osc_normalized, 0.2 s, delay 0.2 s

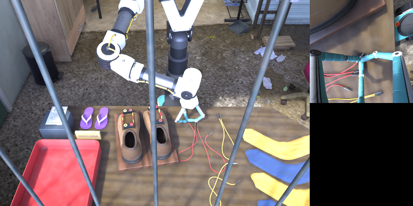R 459 -47 781, 0 0 -100, -59 81 0, 2, tips 0 -11 166, 4 3 168, -6 3 166. Base. Camera 1298 -304 1835, -69 8 -72, 14 99 -2

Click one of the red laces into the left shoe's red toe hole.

[-0.018, -0.006, 0.001, 0.001, 0.009, -0.025, 0.99, 0.000, 0.000, 0.000, 0.000, 0.000, 0.000, 0.000, 0.000, 0.000, 0.000, 0.000, 0.000]
